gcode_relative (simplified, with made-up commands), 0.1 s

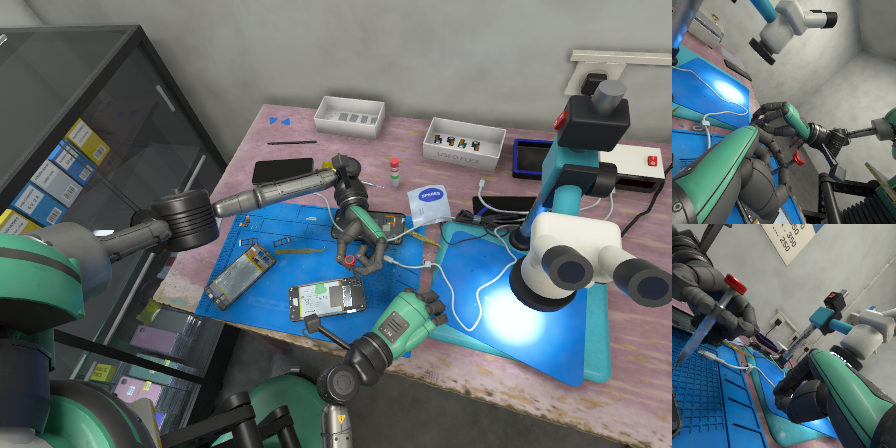R 514 85 48, 61 10 -79, 76 24 61, 0, tips 14 39 124, 22 48 125, 4 50 125, -12 51 122, -28 53 109. L 426 188 88, -81 -57 -14, -58 81 2, 0, tips 17 -37 105, 19 -54 107, 6 -46 62, -10 -43 56, -22 -42 51. Camera 362 -77 694, 13 52 -84, 88 -45 -15

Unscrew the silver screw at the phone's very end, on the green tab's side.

T1 G91 G1 X0.0 Y0.0 Z0.0 A0.0 B0.0 C0.0 S0.2
T2 G91 G1 X-0.2 Y0.9 Z-0.4 A0.0 B0.0 C0.0 S0.6
